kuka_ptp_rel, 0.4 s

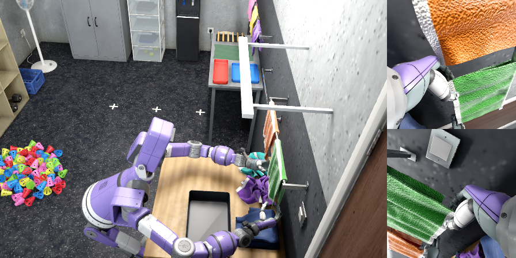R joints 120 39 -95 70 63 19 123, 749 -78 1033, 21 96 18, 98 -21 0, 34, tips 15 23 125, 21 71 125, 4 72 125, -12 73 121. L joints 95 36 -53 64 11 23 158, 751 148 1041, 21 -89 40, -97 -24 0, 36, tips 15 -22 124, 21 -73 125, 4 -73 125, -12 -72 122. Torso joints 289. Base. Camera 443 -1117 2391, -6 75 -66, 99 10 2

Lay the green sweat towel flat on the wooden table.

R: GRIP(20.0)
R: SET_thumb({thumb_x 0.1, thumb_y 5.1, thumb_z 0.0})
R: SET_index({index_x 0.0, index_y -6.1, index_z 0.0})
R: SET_middle({middle_x 0.0, middle_y -4.7, middle_z 0.0})
R: SET_ring({ring_x 0.0, ring_y -5.2, ring_z 0.0})
L: GRIP(25.5)
L: SET_thumb({thumb_x 0.1, thumb_y -2.2, thumb_z 0.0})
L: SET_index({index_x 0.0, index_y 4.9, index_z 0.0})
L: SET_middle({middle_x 0.0, middle_y 4.9, middle_z 0.0})
L: SET_ring({ring_x 0.0, ring_y 6.1, ring_z 0.0})
